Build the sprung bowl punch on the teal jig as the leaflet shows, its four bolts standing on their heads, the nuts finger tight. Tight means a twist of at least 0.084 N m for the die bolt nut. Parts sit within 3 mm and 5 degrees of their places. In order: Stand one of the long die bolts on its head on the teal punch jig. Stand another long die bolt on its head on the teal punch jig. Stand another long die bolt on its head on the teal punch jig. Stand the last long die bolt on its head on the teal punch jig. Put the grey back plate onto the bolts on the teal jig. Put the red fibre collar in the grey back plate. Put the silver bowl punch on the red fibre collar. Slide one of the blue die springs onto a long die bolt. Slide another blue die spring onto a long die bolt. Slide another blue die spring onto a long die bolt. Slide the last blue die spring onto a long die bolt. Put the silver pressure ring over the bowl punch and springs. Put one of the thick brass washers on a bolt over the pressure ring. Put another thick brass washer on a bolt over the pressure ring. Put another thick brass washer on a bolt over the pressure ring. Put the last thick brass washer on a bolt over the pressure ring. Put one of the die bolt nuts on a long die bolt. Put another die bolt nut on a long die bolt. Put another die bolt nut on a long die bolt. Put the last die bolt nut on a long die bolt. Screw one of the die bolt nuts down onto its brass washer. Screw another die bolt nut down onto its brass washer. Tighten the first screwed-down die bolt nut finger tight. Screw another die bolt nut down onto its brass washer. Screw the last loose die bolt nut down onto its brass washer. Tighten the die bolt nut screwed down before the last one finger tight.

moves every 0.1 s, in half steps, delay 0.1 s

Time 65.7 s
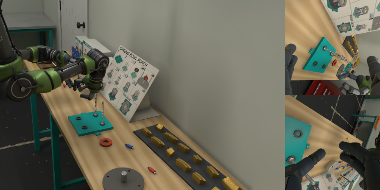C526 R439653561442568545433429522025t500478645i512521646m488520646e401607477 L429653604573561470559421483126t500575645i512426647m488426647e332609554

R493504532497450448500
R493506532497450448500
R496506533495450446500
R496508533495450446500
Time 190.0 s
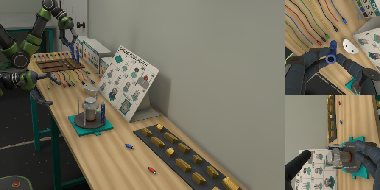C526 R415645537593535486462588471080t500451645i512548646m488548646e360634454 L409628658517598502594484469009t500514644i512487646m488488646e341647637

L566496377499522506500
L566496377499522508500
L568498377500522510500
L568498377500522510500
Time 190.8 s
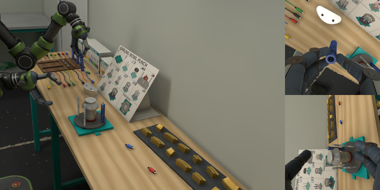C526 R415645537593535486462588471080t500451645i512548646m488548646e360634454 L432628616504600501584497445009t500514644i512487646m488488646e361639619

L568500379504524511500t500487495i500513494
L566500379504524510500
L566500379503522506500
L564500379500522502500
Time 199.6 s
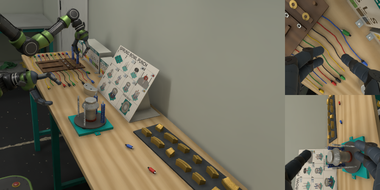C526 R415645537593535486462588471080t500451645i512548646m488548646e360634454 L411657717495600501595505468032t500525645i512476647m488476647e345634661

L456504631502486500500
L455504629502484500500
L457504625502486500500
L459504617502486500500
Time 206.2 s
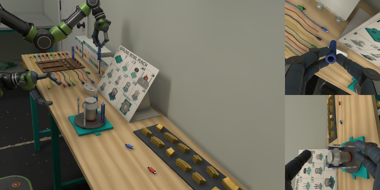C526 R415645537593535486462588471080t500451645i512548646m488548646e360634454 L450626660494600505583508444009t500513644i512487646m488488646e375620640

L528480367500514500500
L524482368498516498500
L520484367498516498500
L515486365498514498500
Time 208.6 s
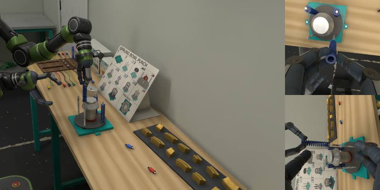C526 R415645537593535486462588471080t500451645i512548646m488548646e360635455 L448632542498600504550505413009t500513644i512487646m488488646e373621584

hold
hold
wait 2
L497498505
hold
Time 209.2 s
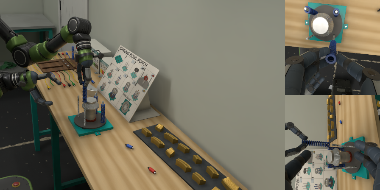C526 R415645537593535486462588471080t500451645i512548646m488548646e360635455 L448632542498600504549505413009t500513644i512487646m488488646e373621584

hold
hold
L496504501503500495500
L494510501507500491500
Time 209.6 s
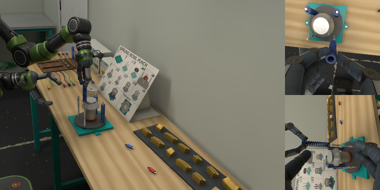C526 R415645537593535486462588471080t500451645i512548646m488548646e360635455 L448633543499600505549505413009t500513644i512487646m488488646e373622585

L494516499506500489500
L496516501507500491500
L498516500
L498516500
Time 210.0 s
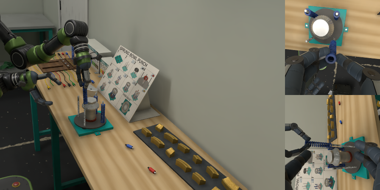C526 R415645537593535486462588471080t500451645i512548646m488548646e360635455 L448636543504600508549505413009t500513644i512487646m488488646e370624584

L496516501
L496520501
hold
hold
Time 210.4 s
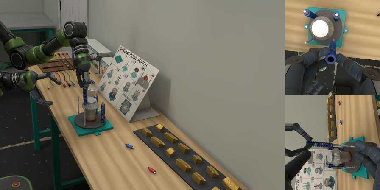C526 R415645537593535486463588471080t500451645i512548646m488548646e360635455 L448636543505600508549505413009t500513644i512487646m488488645e369625584

hold
L496504503t500487495i500513495m500509497
L496492503
L496480503
L496474501
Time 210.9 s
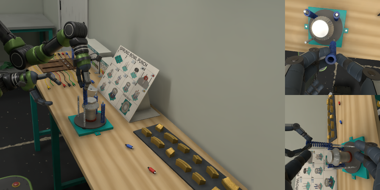C526 R415645537593535486462588471080t500451645i512548646m488548646e360635454 L448636543504600509549505413009t500513644i512487646m488488645e370624584

L496474501
hold
hold
hold
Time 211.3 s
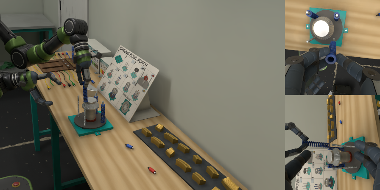C526 R415645537593535486462588471080t500451645i512548646m488548646e360635455 L448633543504600509549505413009t500513644i512487646m488488645e371623583

hold
L498508498496500503500
L497518496495500507500
L498524498
L498524500
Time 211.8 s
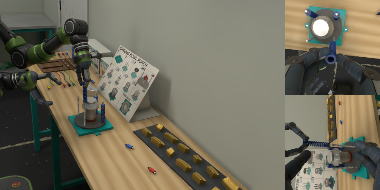C526 R415645537593535486462588471080t500451645i512548646m488548646e360635455 L448635542502600507549505413009t500513644i512487646m488488645e371623584

L498520500
L498518500
L498510500
hold
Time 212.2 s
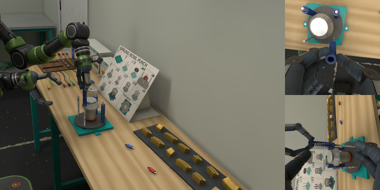C526 R415645537593535486462588471080t500451645i512548646m488548646e360635455 L448639542501600507549505413009t500513644i512487646m488488645e370625584

L496500501
hold
hold
hold
L498510502500492500500
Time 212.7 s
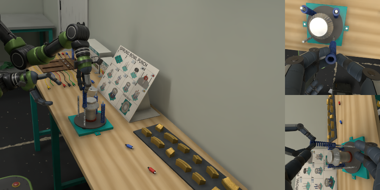C526 R415645537593535486462588471080t500451645i512548646m488548646e360635455 L448639542501600506549505413009t500513644i512487646m488488645e370625585

L498524502500482500500
L498544502500468500500
L498556500500460500500
L498564500500456498500
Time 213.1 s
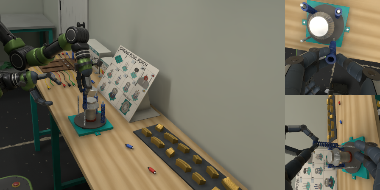C526 R415645537593535486462588471080t500451645i512548646m488548646e360635455 L448644542500600507559505419009t500513644i512487646m488488645e367628585

L498568500500460498500
L496574503500472498500
L496576503500484500500
L498566502
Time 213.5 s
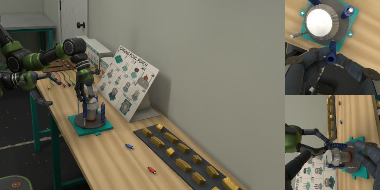C526 R415645537593535486462588471080t500451645i512548646m488548646e360635455 L448656542499600506575505434009t500513644i512487646m488488645e363632586

L498548500
L498526500
L496510501
hold
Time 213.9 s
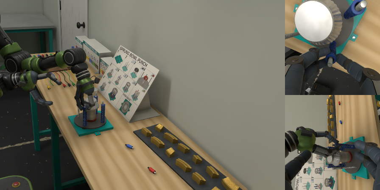C526 R415645537593535486462588471080t500451645i512548646m488548646e360635455 L448664542498600506576505435009t500513644i512487646m488488645e361634586

hold
hold
Lt500493498i500507498m500505499
Lt500500501i500501500m500501500
Lt500501500i500499500m500499500
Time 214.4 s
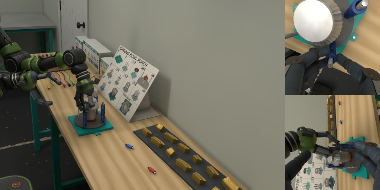C526 R415645537593535486462588471080t500451645i512548646m488548646e360635455 L448664542499600506576505435010t500514645i512487646m488487646e361634586

Lt500502500i500497500m500497500
Lt500503499i500496499m500496499
Lt500506500i500494500m500494500
Lt500506500i500494500m500494500
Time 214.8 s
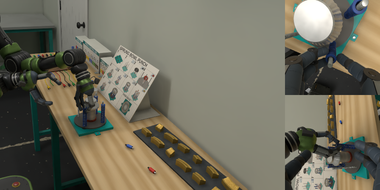C526 R415645537593535486462588471080t500451645i512548646m488548646e360635455 L448665543498600506576505435016t500517645i512483646m488484645e361634586

Li500496500m500495501
Li500498500
hold
hold
hold
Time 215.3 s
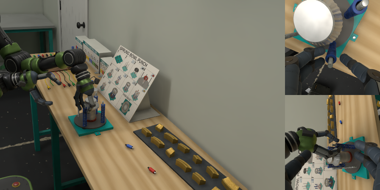C526 R415645537593535486462588471080t500451645i512548646m488548646e360635455 L448665543498600506576505435027t500522645i512479646m488479646e361634586

L498474500t500503500i500498500m500497500
L497450505502498500500
L491434530502494498500
L480438562500488498500
L470456598500482500500
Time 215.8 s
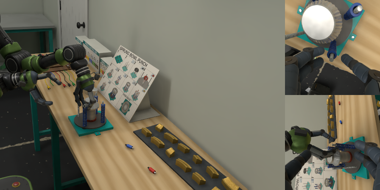C526 R415645537593535486462588471080t500451645i512548646m488548646e360635455 L448657545499600507577505436032t500525645i512477646m488476646e362634587

L464472622500476500500
L460486635500474502500
L459492637500474500500
L459494637500474500500
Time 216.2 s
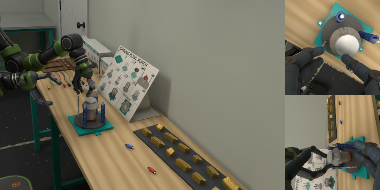C526 R415645537593535486462588471080t500451645i512548646m488548646e360635455 L442652565498600506585504447032t500525645i512477646m488476646e357640597

L459494637500474500500
L459494637500472502500
L459496637500472502500
L461496637500472500500
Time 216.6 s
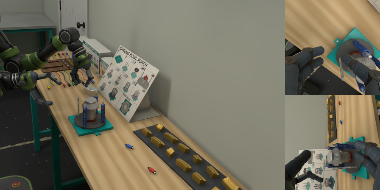C526 R415645537593535486462588471080t500451645i512548646m488548646e360634454 L436651588498600505592504461032t500525645i512477646m488476646e351645606

L461498637500474500500
L459498637500474500500
L459498637500474502500
L459498637500474500500
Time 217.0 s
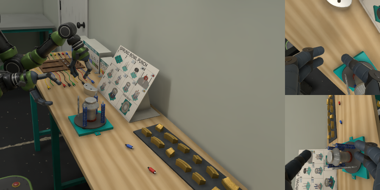C526 R415645537593535486462588471080t500451645i512548646m488548646e360634454 L429651612497600504597504476032t500525645i512477646m488476646e346649615

L460498635500474500500
L459498637502474500500
L459500637502474500500
L459500637500472500500
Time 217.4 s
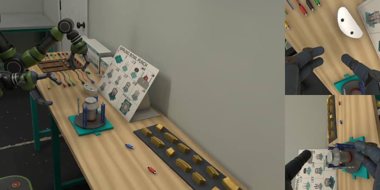C526 R415645537593535486462588471080t500451645i512548646m488548646e360634454 L423651635496600503600504492032t500525645i512477646m488476646e342650622

L461500637500472500500
L461500637500472500500
L461502637500474500500
L458502635500474500500
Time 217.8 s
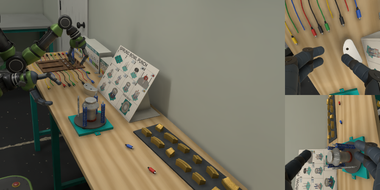C526 R415645537593535486462588471080t500451645i512548646m488548646e360634454 L417651658496600502600504508032t500525645i512477646m488476646e340649630

L458502635500474500500
L458502635502474500500
L459504637502474502500
L461504637502474500500
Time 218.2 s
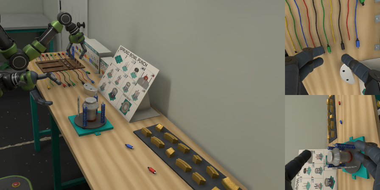C526 R415645537593535486462588471080t500451645i512548646m488548646e360634454 L410652682496600501597504523032t500525645i512477646m488476646e339648639

L461504637500472500500
L460506635500472500500
L458506635500474500500
L460506635502474500500
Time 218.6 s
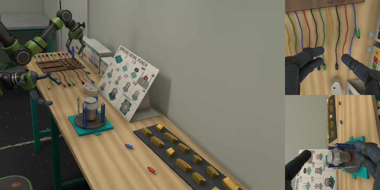C526 R415645537593535486462588471080t500451645i512548646m488548646e360634454 L404653705495600499592504539032t500525645i512477646m488476646e339644650

L460506635502474500500
L460506635500474500500
L460508635500474500500
L460508635502474500500
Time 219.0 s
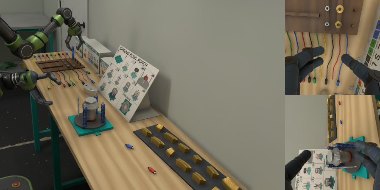C526 R415645537593535486462588471080t500451645i512548646m488548646e360634454 L397655728496600498585505552032t500525645i512477646m488476646e339637661

L460508635502474500500
L458508635502472500500
L460510633502472500500
L461510628502474500500
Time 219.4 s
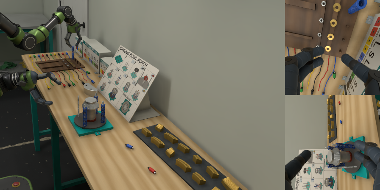C526 R415645538593535486462588471080t500451645i512548646m488548646e360634454 L391656752496600497576505565032t500525645i512477646m488476646e338628674

L466512620502476500500
L472516594502482498500
L481520564502488500500
L489516532502494500500
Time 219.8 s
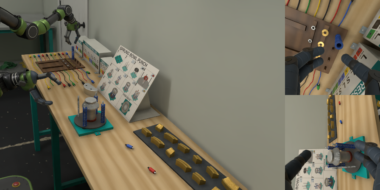C526 R415645538593535486463588471080t500451645i512548646m488548646e360634454 L385659771496600496566505575032t500525645i512477646m488476646e338616684

hold
hold
hold
hold
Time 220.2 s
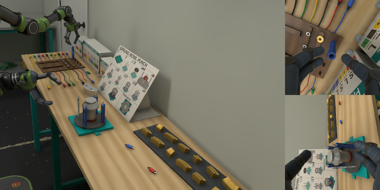C526 R415645538593535486462588471080t500451645i512548646m488548646e360634454 L384661774496600497565505576032t500525645i512477646m488476646e338615685

hold
L501498496
L503498493
hold
hold
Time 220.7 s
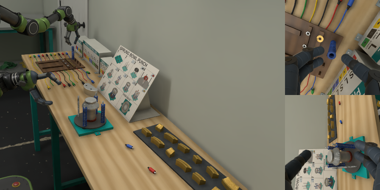C526 R415645538593535486462588471080t500451645i512548646m488548646e360634454 L385661774496600497565505576032t500525645i512477646m488476646e338615685

hold
L503512493500500498500
L508526490
L508538488
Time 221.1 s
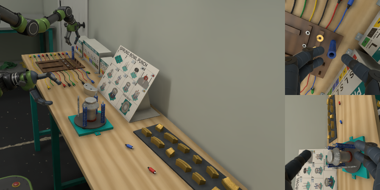C526 R415645538593535486462588471080t500451645i512548646m488548646e360634454 L386663773497600497565505576032t500525645i512477646m488476646e338616684

L505536493
L499526496
L500512498
hold
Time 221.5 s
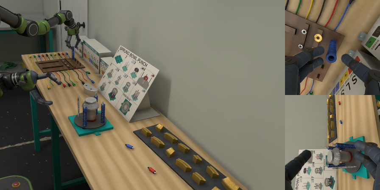C526 R415645538593535486462588471080t500451645i512548646m488548646e360634454 L386668773497600497565504576032t500525645i512477646m488476646e338617684

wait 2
Lt500496500i500504500m500504500
hold
Lt500496500i500504500m500504500
Lt500496500i500504500m500504500
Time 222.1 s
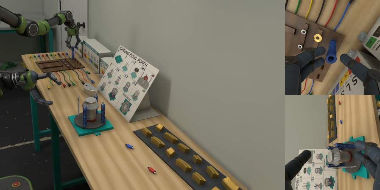C526 R415645538593535486462588471080t500451645i512548646m488548646e360634454 L386668773497600497565504576025t500522645i512480646m488479646e338617684

Lt500496500i500504500m500504500
Lt500496500i500504500m500504500
Lt500496500i500504500m500504500
Lt500496500i500504500m500504500
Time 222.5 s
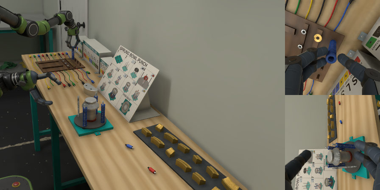C526 R415645538593535486462588471080t500451645i512548646m488548646e360634454 L386668773497600497565504576016t500517645i512484646m488484646e338617684

Lt500496500i500504500m500504500
Lt500501500i500499500m500505500
Lt500498499i500502499m500502499
Lt500491497i500506498m500505498
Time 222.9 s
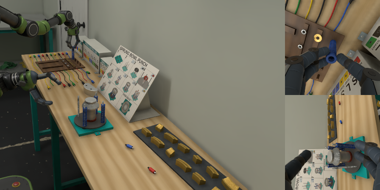C526 R415645538593535486462588471080t500451645i512548646m488548646e360634454 L386668773497600497565504576013t500516645i512485646m488487647e338617684

Lt500487495i500509497m500507497
Lt500491497i500507498m500506498
Lt500491496i500508497m500508497
Lt500491496
Lt500490496
hold
